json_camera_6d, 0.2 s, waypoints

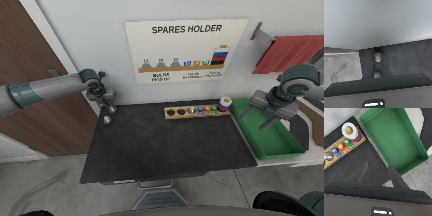R 408 64 567, 9 55 83, 80 46 -39, 78. L -310 -10 760, -2 43 90, 100 -6 5, 21. Base. Head -4 50. Camera 1424, 0 -64 -77
{"right": {"position": [0.408, 0.064, 0.567], "rotation": [0.598, -0.698, 0.395, 0.797, 0.464, -0.386], "gripper": 0.078}, "left": {"position": [-0.310, -0.010, 0.760], "rotation": [-0.076, -0.903, 0.423, 0.997, -0.060, 0.052], "gripper": 0.021}, "base": [0.000, 0.000, 0.000], "head": [-0.069, 0.871]}

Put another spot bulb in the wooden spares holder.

{"right": {"position": [0.409, 0.064, 0.567], "rotation": [0.604, -0.694, 0.391, 0.792, 0.470, -0.390], "gripper": 0.078}, "left": {"position": [-0.310, -0.013, 0.757], "rotation": [-0.078, -0.903, 0.422, 0.997, -0.062, 0.053], "gripper": 0.019}, "base": [0.001, 0.000, 0.000], "head": [-0.065, 0.862]}
